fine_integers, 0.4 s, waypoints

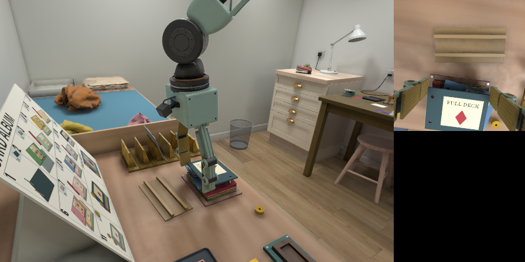R 665 -631 864, -10 0 -100, -1 -100 0, 124. Base. Camera 927 -168 1218, -45 -80 -40, -88 48 3
66498,-63129,86385,-31371,117,1568,12443,0,0,0

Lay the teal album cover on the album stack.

66509,-63139,84934,-31378,116,1561,12259,-2,-1,-1
